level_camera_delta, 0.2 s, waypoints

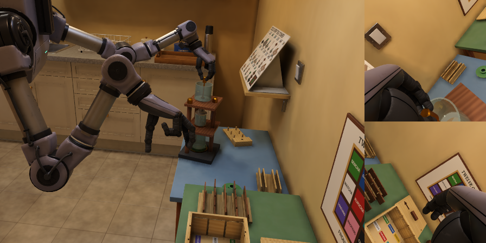R -16 377 703, 13 95 -28, 98 -8 17, 90, tips 15 -5 124, 25 99 125, 5 99 125, -11 40 66, -27 38 59. L 123 393 1411, 1 100 1, -89 0 45, 8, tips 18 -37 124, 22 -60 125, 5 -59 124, -12 -41 58, -27 -38 53. Base. Camera 792, 2 40 91, 100 -5 0

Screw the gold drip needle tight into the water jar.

R499500499500500500500t500501500i500500500m500500500r500500500l500500500 L497511498498531502492t503465482i498519492m500517492r500499499l500499499 B500500500
